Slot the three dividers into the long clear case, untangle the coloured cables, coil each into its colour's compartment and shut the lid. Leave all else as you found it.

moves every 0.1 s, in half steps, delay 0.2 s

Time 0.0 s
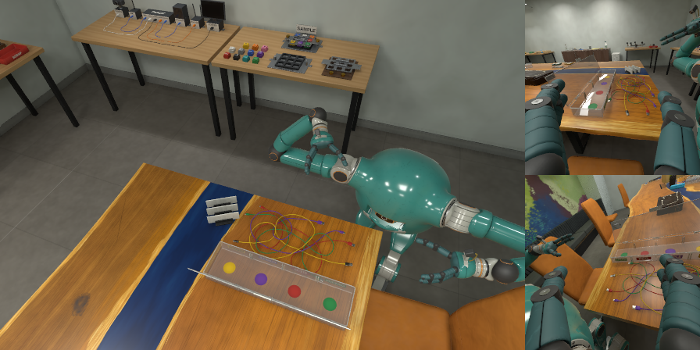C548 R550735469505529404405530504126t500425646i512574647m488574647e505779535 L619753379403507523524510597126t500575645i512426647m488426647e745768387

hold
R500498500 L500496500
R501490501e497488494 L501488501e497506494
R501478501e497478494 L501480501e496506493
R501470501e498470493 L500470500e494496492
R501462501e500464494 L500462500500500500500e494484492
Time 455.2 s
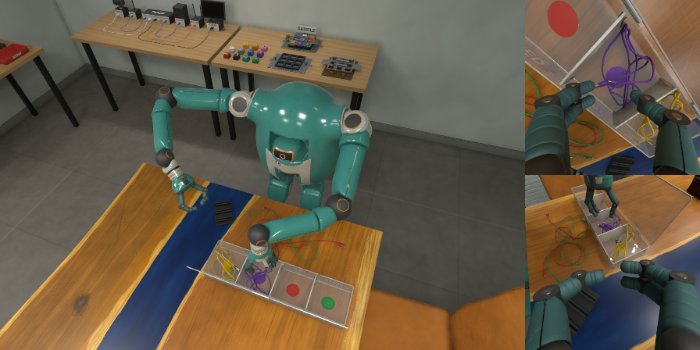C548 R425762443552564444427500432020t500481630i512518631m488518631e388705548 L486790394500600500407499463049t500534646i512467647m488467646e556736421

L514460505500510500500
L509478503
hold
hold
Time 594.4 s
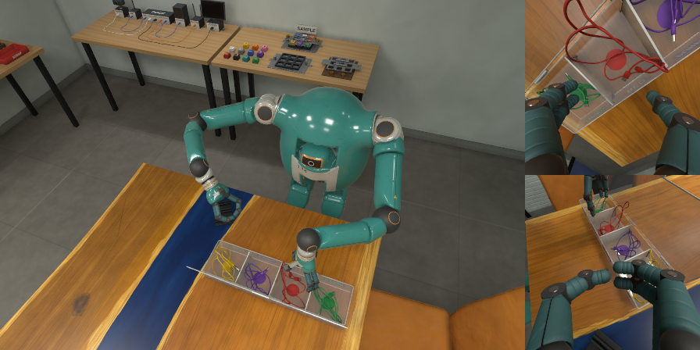C548 R460762430553564445428500431000t500490630i512507630m488507631e417731535 L527781382496600497458501591097t500558645i512444646m488443647e603736406

R549512447511518505500t500502498i500498499m500498499e506518428 L600466486489500526500
R556514437513520507500t500504497i500497498m500496498 L597466486489500526500
R558516434513522507500i500496498 L599468487489502526500
R558512434513522507500t500504498 L599464484488502527500
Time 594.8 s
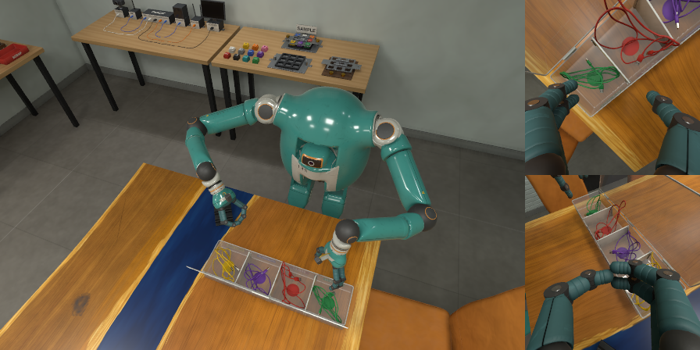C548 R468765420545570444421502439000t500493629i512505630m488504630e418734520 L548772379476597489458500591097t500558645i512444646m488443647e633735411

R558514437513522507500t500500501i500500501m500499500 L597466486489502528500
R560514435513522507500 L597466486489502528500e607482576
R558514434513522507500 L597466486489502526500e596482582
R558516434513522507500i500499499 L597468486489502526500e583482584
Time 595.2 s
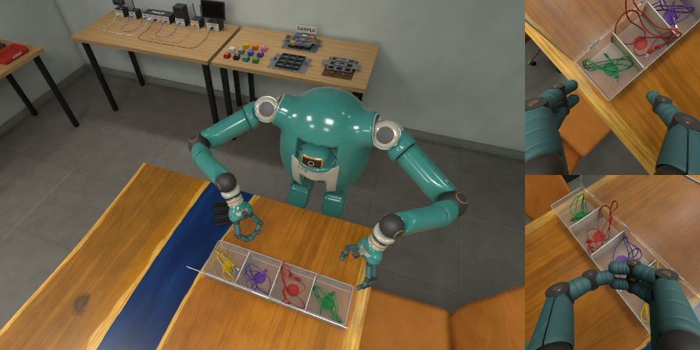C548 R481768406533577445412503452000t500494629i512504630m488503630e426738498 L569764376457588481460500591097t500558645i512444646m488443647e659731426

R560516435513522507500t500501499 L595470486489500526500e568490580
R560516435513522507500 L585474487489500523500
R558514434513520507500 L562480491492500517500
R556514437513520507500 L538486492496500510500
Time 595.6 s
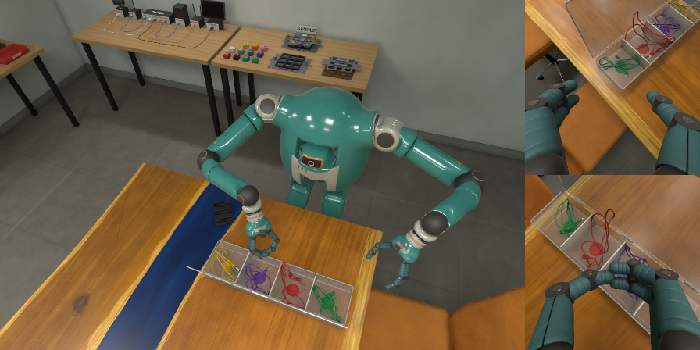C548 R494772391520584449405502468000t500494629i512504630m488503630e440739476 L590757372440576474460500592097t500558645i512444646m488443647e674729443

R543512453510516504500 L517494497
R529508470506510503500
R514504486 L499500501500500500500
hold
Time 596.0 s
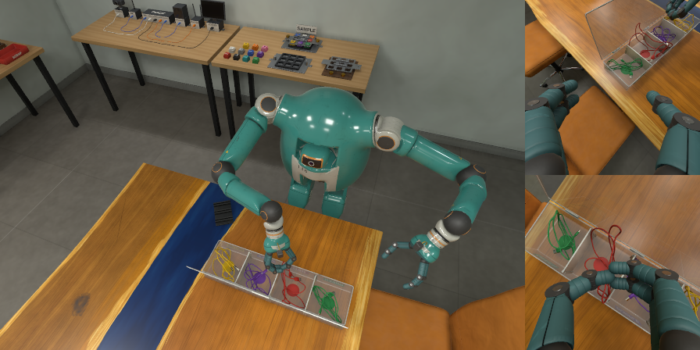C548 R504774379510588454402501481000t500494629i512504630m488503630e454736463 L597754371435571472460500592097t500558645i512444646m488443647e676730447

hold
hold
hold
L500502500
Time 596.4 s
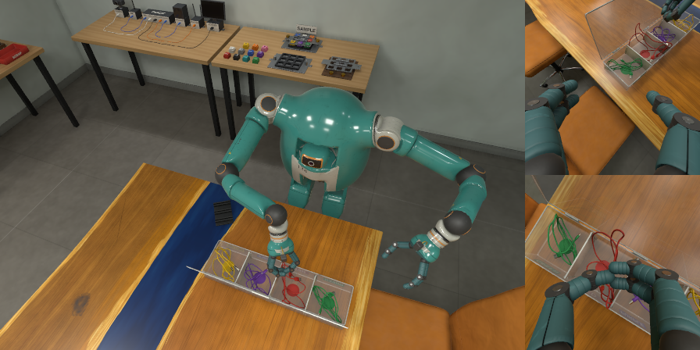C548 R505775378509589454402500482000t500494629i512504630m488503630e455736463 L597754371435571472460500592097t500558645i512444646m488443647e676731447

L499502501
hold
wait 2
R500516489503504500500
R500534477506508500500
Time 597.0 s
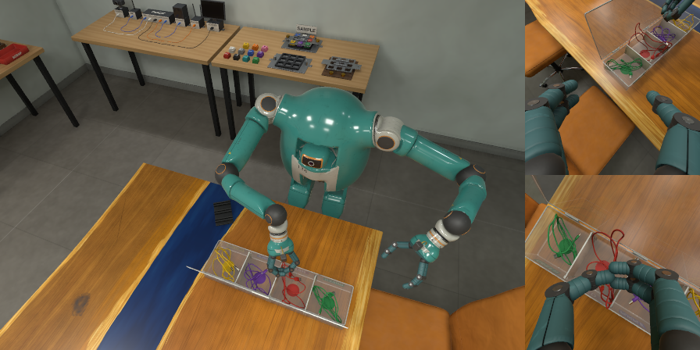C548 R505775378509588454402500482000t500494629i512504630m488503630e455736463 L596754371435571472460500592097t500558645i512444646m488443647e676731447

R501544470507510501500
R501546470507508501500
R501544476504506501500e537514488
R503544483504506501500
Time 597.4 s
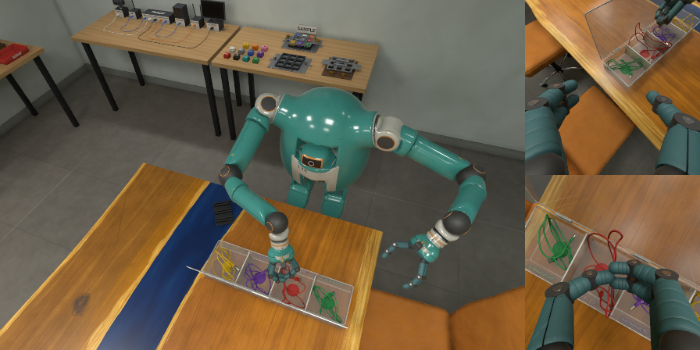C548 R505782373506590458401500487000t500494629i512504630m488503630e461737459 L596755371435571472460500592097t500558645i512444646m488443647e676731447

R503542491
R501538499
R504536504
R506532506
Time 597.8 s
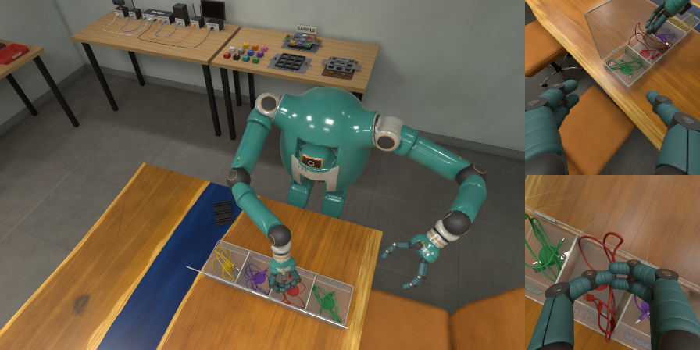C548 R505792370504592460400500490000t500494629i512504630m488503630e466741459 L597755371435571472460500592097t500558645i512444646m488443647e676731447

R509530506
R510530507t500503499i500498499m500498499
R513528507503494500500t500504498i500497498m500496498
R514526508506488500500
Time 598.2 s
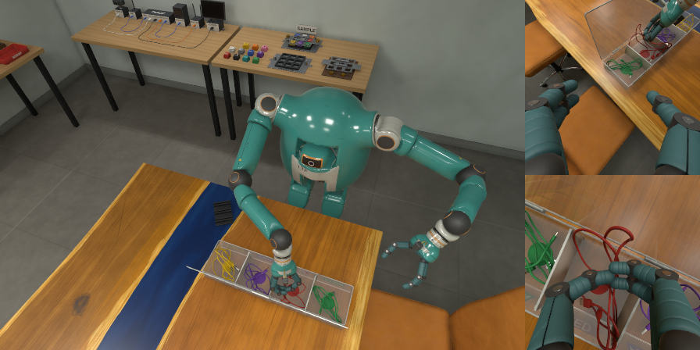C548 R506799372504592460400500490000t500494629i512504630m488503630e468744460 L596754371435571472460500592097t500558645i512444646m488443647e676731447

R516522510507482501500i500497498
R516522510507480501500
R516518510506486500500
R517514511504492501500i500497499
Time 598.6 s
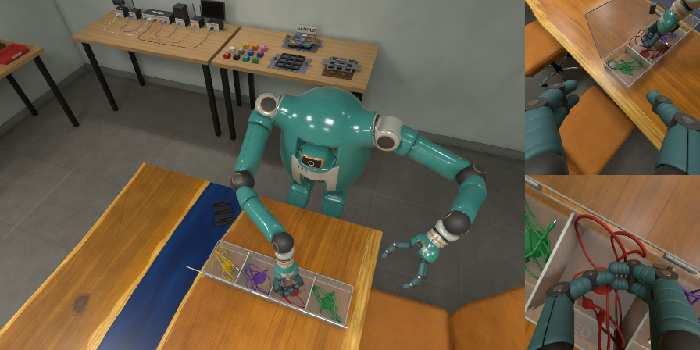C548 R509804374507593465402500480000t500495628i512503630m488503630e470745459 L596754371435571472460500592097t500558645i512444646m488443647e676731447

R516510512
R514508511500500500500
R509506508t500504498
hold
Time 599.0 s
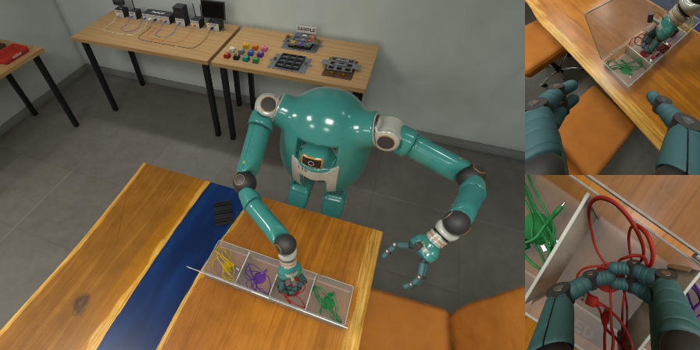C548 R513807376508594467403500475000t500495628i512503630m488503630e471746460 L597754371435571472460500592097t500558645i512444646m488443647e676731447

hold
Ri500497498
hold
hold
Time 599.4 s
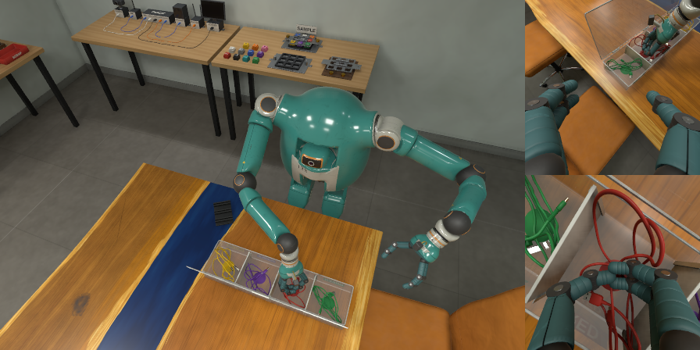C548 R514808377509594467403500475000t500495628i512503630m488503630e471746460 L596754371435571472460500592097t500558645i512444646m488443647e676731447

hold
hold
hold
hold
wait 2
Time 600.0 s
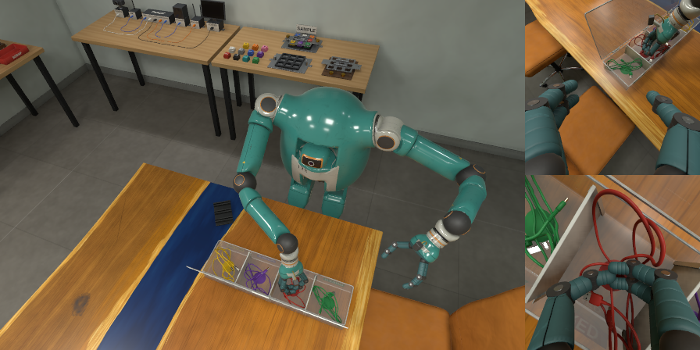C548 R514808377509594467403500475000t500495628i512503630m488503630e471746460 L596754371435571472460500592097t500558645i512444646m488443647e676731447

hold
hold
hold
hold
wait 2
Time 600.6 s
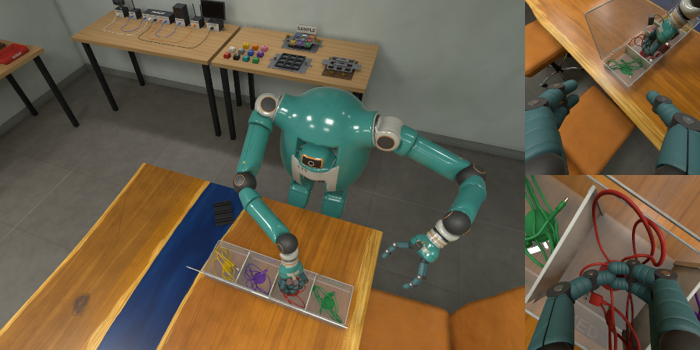C548 R514808377509594467403500475000t500495628i512503630m488503630e471746460 L596754371435571472460500592097t500558645i512444646m488443647e676731447

hold
hold
hold
hold
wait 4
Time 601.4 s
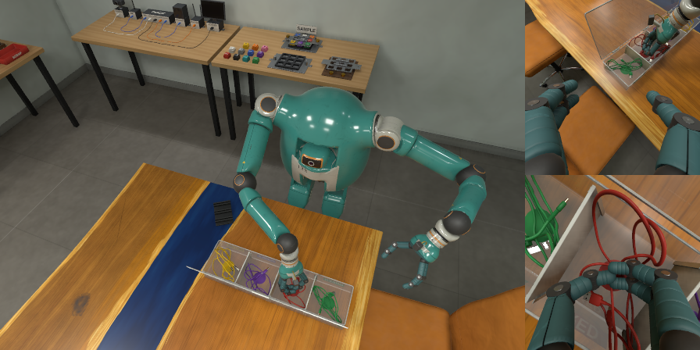C548 R514808377509594467403500475000t500495628i512503630m488503630e471746460 L596754371435571472460500592097t500558645i512444646m488443647e676731447

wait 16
R503500506504490501500
R506500511509480503500
R507498513509476503500
R507496513507478501500
